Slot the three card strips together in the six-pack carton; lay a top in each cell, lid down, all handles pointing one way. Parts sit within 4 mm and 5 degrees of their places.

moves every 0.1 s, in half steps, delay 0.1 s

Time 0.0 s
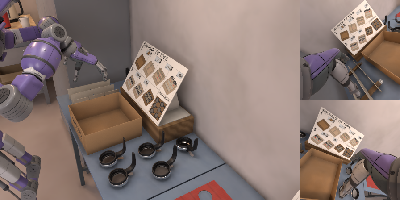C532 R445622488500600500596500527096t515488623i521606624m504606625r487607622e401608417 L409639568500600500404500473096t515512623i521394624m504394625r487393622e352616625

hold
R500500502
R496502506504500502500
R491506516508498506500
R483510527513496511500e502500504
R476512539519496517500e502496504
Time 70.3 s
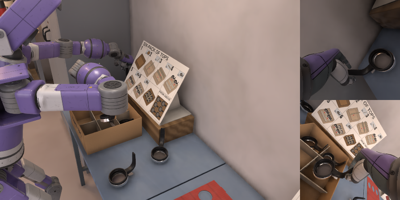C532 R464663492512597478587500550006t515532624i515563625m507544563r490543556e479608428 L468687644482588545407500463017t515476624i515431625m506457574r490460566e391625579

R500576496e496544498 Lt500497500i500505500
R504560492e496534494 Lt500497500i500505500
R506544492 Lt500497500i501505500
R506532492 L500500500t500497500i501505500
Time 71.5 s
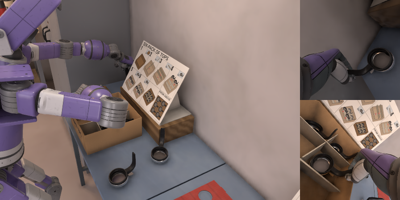C532 R465687489512597479586500550006t515532624i515563625m507544563r490543556e478620425 L468688644482588545407500463008t516471624i516440625m506457570r490459562e391626578

Rt500499500i500501500m500499500 L500438500
Rt500499500i500501500m500499501 L498402496500502500500m500500497r500499497
Rt500499500i500502500 L495382486498508500500e461442528
Rt500498500i500502500 L486372463498522500500m500500497r500499498e436438535
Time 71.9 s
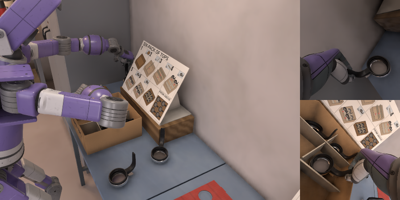C532 R465687489512597479586500550009t515530624i515564625m507544563r490543556e478620425 L467676644483588545407500464008t515471624i516440625m507457567r490459559e387620582

R500496500t500493500i500506500m500500502r500499502 L475386437500540502500e412450536
R500476502t500491500i500508500m500500506r500499505 L462418408500558502500t502483495m500499498r500499499e393470531
R498450502i500506500r500498506 L455450388498570500500e391484523
R498426502t500496500m500500506r500498506 L450474376498578500500
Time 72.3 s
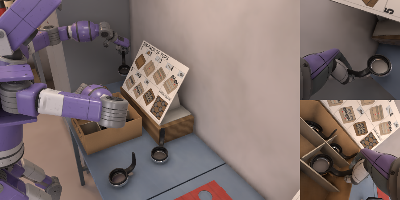C532 R465684489512597479586500550017t515524624i515570625m507544566r490542558e478619425 L463652631495587549400500491008t515471624i516440625m507456564r490458557e369610589

R500416500m499500505r500499505e502452500 L450496372498580502500
R502424500e502450496 L452498374498582500500
R502450498m500500502 L456502378496582500500
R502474498m500500501r500500501 L460504380496584502500
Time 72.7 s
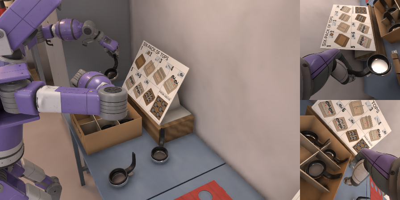C532 R465668489512597479586500550023t515521624i515573625m506544573r490540565e478610424 L454648604523587544412500547008t515471624i516440625m507455563r490457556e349609591

Rm500500501 L469500385498582502500
R500500500 L475502387498582500500
R500500500 L481502391496580500500
L485502393498582502500
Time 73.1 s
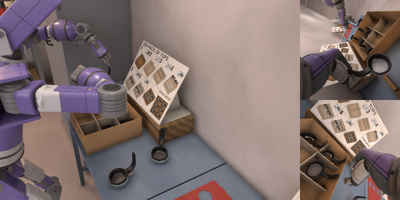C532 R465665489512597479586500550023t515521624i515573625m506543574r490540566e479608423 L447648578543587523454499589008t515471624i516440625m507455563r490457556e345611590

L491502396498582502500e560508501
L497502400498582500500e576506498
L503500404498580500500e590510494
L505502404498580502500e602512487
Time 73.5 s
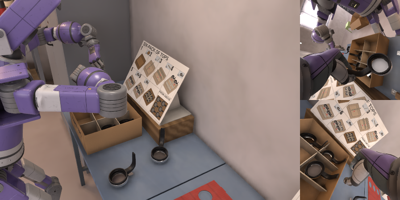C532 R465665489512597479586500550023t515521624i515573625m506543574r490540566e478607423 L444648555548587494514499599008t515471624i516440625m507455563r490457556e357612591

L509500403498580502500e611508477
L510500405500578502500e613506467
L508500416500570500500e604504461
L507502434500556500500e582502464
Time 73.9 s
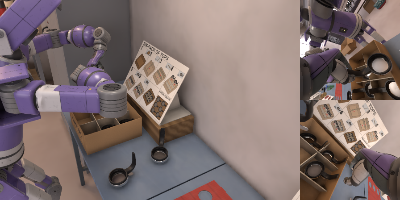C532 R465665489512597479586500550023t515521624i515573625m506543574r490540566e478607423 L445648533535588468567500574008t515471624i516440625m507455563r490457556e379614586

L504500454500538500500
L501498476500520500500
hold
hold
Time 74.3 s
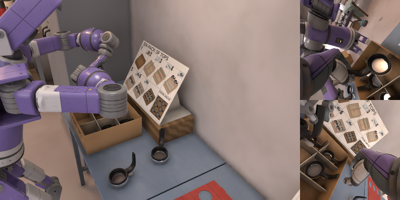C532 R465665489512597479586500550023t515521624i515573625m506543574r490540566e479608423 L446648522524588458587500549008t515471624i516440625m507455563r490457556e393615580

hold
L500524498500498500500
L498552498
L498572500500498500500
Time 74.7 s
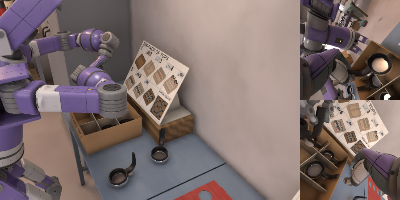C532 R465665489512597479586500550023t515521624i515573625m506543574r490540566e479608423 L446650522524588458587500550008t515471624i516440625m507455563r490457556e392616580

L500582500e494534496
L500590500e496534494
L500586500e498536492
L502574496e500534490
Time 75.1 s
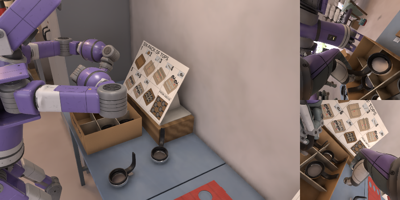C532 R465665489512597479586500550023t515521624i515573625m506543574r490540566e478608423 L446668522524588458586500550008t515471624i516440625m507455563r490457556e391624579

L504562494e504526490
L506542492
L504534490
L504526492
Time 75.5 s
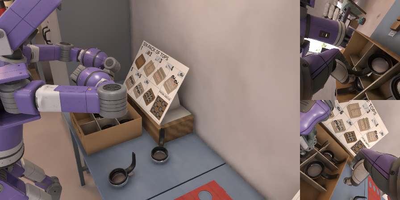C532 R465665489512597479586500550023t515521624i515573625m506543574r490540566e478608423 L446682520524588458586500550008t515471624i516440625m507455563r490457556e392630577

L504524492
L504514496
hold
L500500500
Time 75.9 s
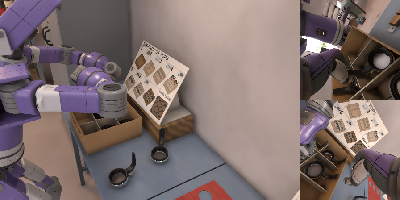C532 R465665489512597479586500550023t515521624i515573625m506543574r490540566e478608423 L447687519524588458586500550008t515471624i516440625m507455563r490457556e393632575

hold
Lt502487496i502512496
Lt501495499i501504499
L500498500t500501500i500499500
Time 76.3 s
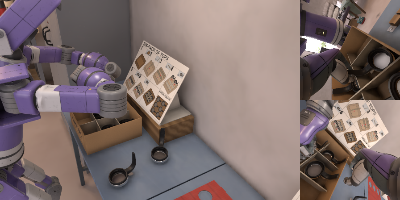C532 R465665489512597479586500550023t515521624i515573625m506543574r490540566e478608423 L447687519524588459586500550008t515471624i516440625m507455563r490457556e393632575

Lt500501500i500499500
Lt500502500i500499500
Lt500502500i500498500
L500494500t500506500i499493500m500500502r500501501
L500476500t500508500i499490500m500501505r500501505
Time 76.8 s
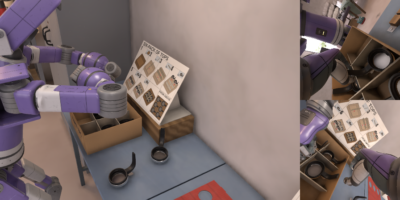C532 R465665489512597479586500550023t515521624i515573625m506543574r490540566e478608423 L447686519524588459586500550012t515473624i516438625m507455563r490457556e393632575

L500452500t500505500m500501504r500501505
L500428500i500495500m500501507r500501506
L500416500m500500506r500501505e505458512
L500426500
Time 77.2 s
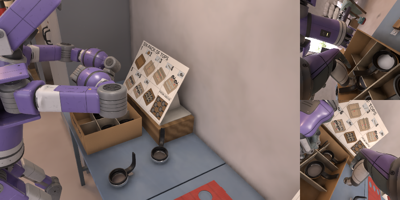C532 R465665489512597479586500550023t515521624i515573625m506543574r490540566e478608423 L447677519524588459586500551023t515480624i515428625m507457569r490459562e393629577

L500448500m500500503
L500474500r500500501
L500490500
L500500500
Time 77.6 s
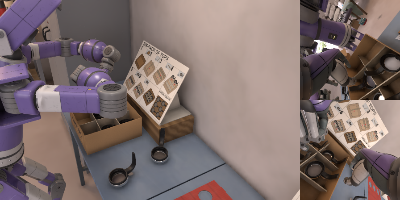C532 R465665489512597479586500550023t515521624i515573625m506543574r490540566e479608423 L447665519525588459586500551023t515480624i515427625m507457574r490460565e393623578

hold
hold
B499497500
B497493500
B496488500
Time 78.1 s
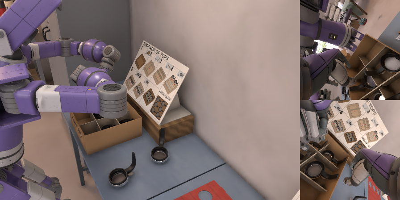C532 R465665489512597479586500550023t515521624i515573625m506543574r490540566e479608423 L447665519524588458586500550023t515480624i515427625m507457574r490460566e393623578

B494482500
B492478500
B491474500
B490471499
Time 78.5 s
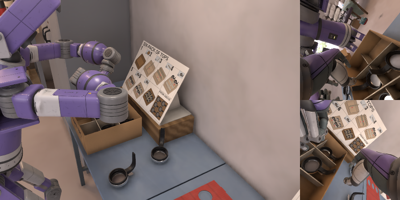C532 R467665481512597479586500550023t515521624i515573625m506543574r490540566e480608416 L449665511524588458586500550023t515480624i515427625m507457574r490460566e395623570

B488468499
B487465500
B487464500
B487464500
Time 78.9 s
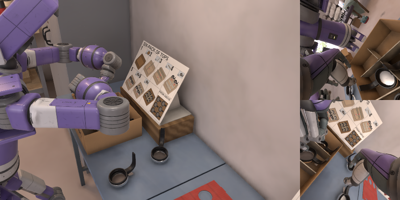C532 R469665467512597479587500550023t515521624i515573625m506543574r490540566e482608401 L451665497524588458586500550023t515480624i515427625m507457574r490460566e397623556

B487463500
B487464500
B488466499
B489468499
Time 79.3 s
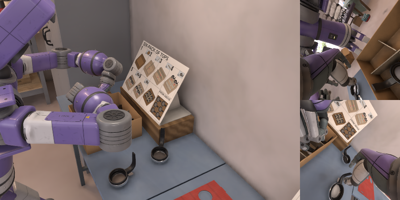C532 R472665450512597479587500550023t515521624i515573625m506543574r490540566e485608384 L454665480524588459586500550023t515480624i515427625m507457574r490460566e400623539

B490471500
B491475500
B492479500
B494484500
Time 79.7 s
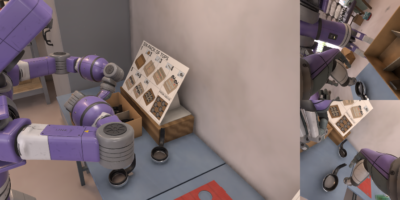C532 R474665436512597479587500550023t515521624i515573625m506543574r490540566e488608371 L457665466524588459587500550023t515480624i515427625m507457574r490460566e403623525

B496488500
B498493500
hold
hold
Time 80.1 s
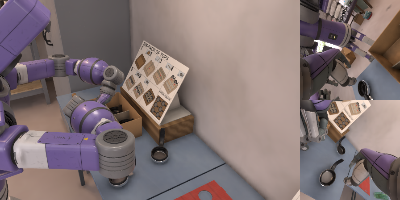C532 R475665430512597479587500550023t515521624i515573625m506543574r490540566e489608365 L458665460524588459587500550023t515480624i515427625m507457574r490460566e404623520

R504502506502484502500 L495500518502484502500
R510504508504464504500 L490500535504466502500
R519508511506444506500 L486498549504450504500
R523510517508428508500e480496411 L483498565504434506500
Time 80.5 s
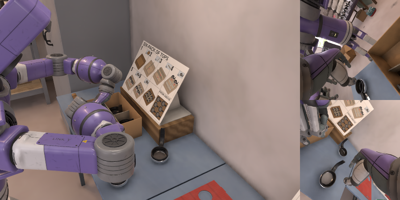C532 R476665432513597482580501560023t515521624i515573625m506543574r490540566e488608360 L457665464528589463580500560023t515480624i515427625m507457574r490460566e399622523

R525510519506422510500 L481500573504428508500
R525508519506424510500 L480500575504426508500e405480529
R525506515506436508500 L482500577504424510500e405476523
R519506511504452506500 L484498575502426510500e415478514
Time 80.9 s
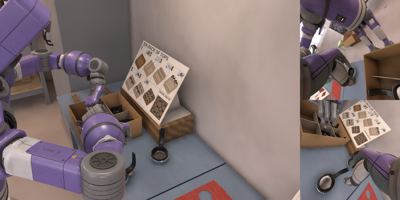C532 R481668436514599493536502593023t515521624i515573625m506543574r490540566e484607343 L453665480537591485538500592023t515480624i515427625m507457574r490460566e378620530

R517506511502458506500 L484500577500426510500e420482508
R515504511502460506500 L484500577498426510500e424482504
R514506509500460506500 L484500579498424510500e430484499
R514506509500460506500 L486500577498424508500e438484497
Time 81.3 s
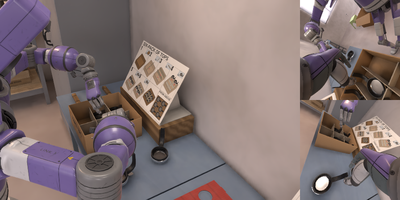C532 R485669438510599499503500600023t515521624i515573625m506543574r490540566e483605342 L449665498533594506483500599023t515480624i515427625m507457574r490460566e361615532

R517504511500460506500 L486498575496426508500e446486495
R515508511498460506500 L487500569494434508500e458486496
R519514515496448506500 L491498555494448504500
R521526515496440508500 L494500536496466502500
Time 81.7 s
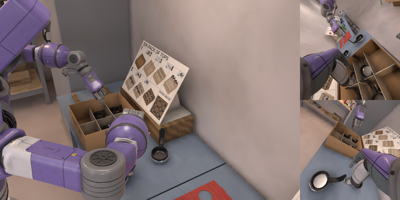C532 R488670441506600502473500596023t515521624i515573625m506543574r490540566e485606346 L446665515520596518434500575023t515480624i515427625m507457574r490460566e349612532

R517528515498448508500 L497498520500482502500
R511534512498464504500
R504522506500482500500
R500508500
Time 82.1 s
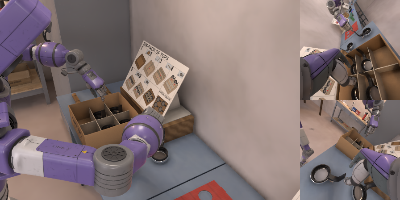C532 R492676444500600500441500580023t515521624i515573625m506543574r490540566e487614357 L445665520515597519423500564023t515480624i515427625m507457574r490460566e347612531

hold
hold
hold
hold
R502500500
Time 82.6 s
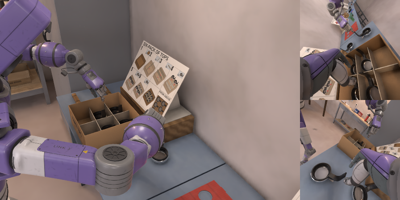C532 R492677444500600501439500579023t515521624i515573625m506543574r490540566e488615358 L445665520516597519423500564023t515480624i515427625m507457574r490460566e347612531

hold
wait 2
R500522496t500505500i500495500
R500542494
R500548494t500505500i500495500e498516504
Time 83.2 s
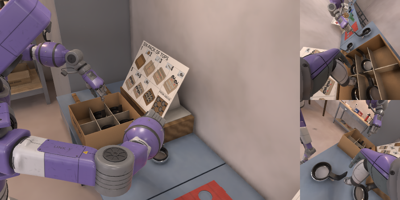C532 R492680443500600500439500579019t515523624i515571625m506543574r490540566e487615358 L445665520516597519423500564023t515480624i515427625m507457574r490460566e347612531

R500540498t500504500i500495500
R500524500500502500500t500504500i500495500
R498510500t500504500i500495500
Rt500504500i500495500
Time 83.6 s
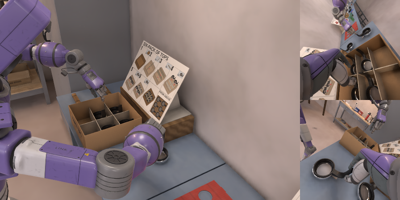C532 R492687443500600500439500580011t515528624i516565626m506543574r490540566e487619359 L445665520516597519423500564023t515480624i515427625m507457574r490460566e347611531

Rt500504500i500495500
R500500500t500501500i500498500
Rt501507498i501492497m500500499r500500499
Rt501514496i502486495m500500497r500500497
Rt502518494i503483494
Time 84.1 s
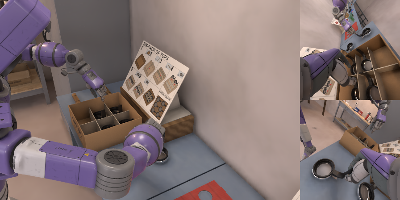C532 R492687443500600500439500580008t515530625i515562626m506543574r490540566e487619359 L445665520516597519423500564023t515480624i515427625m507457574r490460566e347611531

R500496500m500500497r500500497
R500472500t502518494i503483494m500500497r500500497
R500440500m500500497
R498404502m500500497r500500497
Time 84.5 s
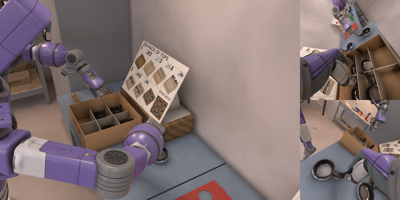C532 R492685443500600500439500580006t515531624i516562625m506544570r490540562e487618358 L445665520516597519423500564023t515480624i515427625m507457574r490460566e347611531

R492382502498504500500e501440486
R476374507498516500500m500500497r500501497e497432480
R459384512500528502500e493434476
R447420517500534502500m500500497r500501498e493450480
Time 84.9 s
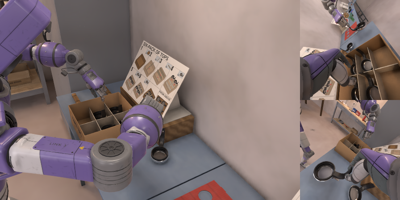C532 R489662444501600500444501583006t515531624i517562625m506544567r490540559e487606355 L445665520516597519423500564023t515480624i515427625m507457574r490460566e347611531

R443464517500536502500e493464484
R445480517500538500500e494466492
R447482519500538500500m500501498r500501499
R445490521500538502500
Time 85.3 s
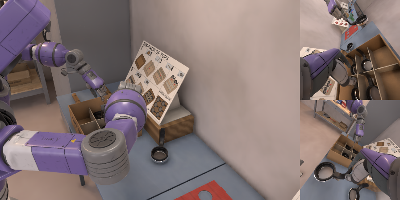C532 R478649447501600500468500595006t515531624i517562625m506544564r490541557e486596352 L445664520516597519423500564023t515480624i515427625m507457574r490460566e347611531

R449496522500540502500
R451500524500540502500
R453500526502540502500
R457500528502540500500
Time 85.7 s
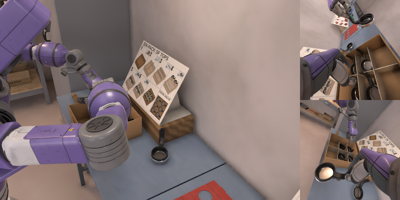C532 R466648452500600500496500600007t515531624i517562625m506545562r490542556e485589356 L445665520516597519423500564023t515480624i515427625m507457574r490460566e347611531

R463498530500540500500
R463498532500540502500e499478566
R464500534500542502500
R458500548500556500500
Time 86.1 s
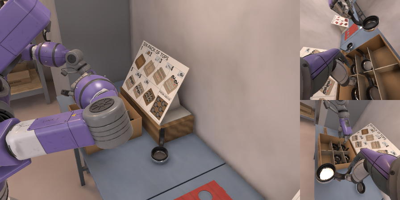C532 R458648458500600500525500597007t515531624i517562625m506545562r490542556e485585368 L445665520516597519423499564023t515480624i515427625m507457574r490460566e347611531

R451498564500570500500
R451500574500576500500e451478656
R459500572500572500500e441482641
R471500557502556500500
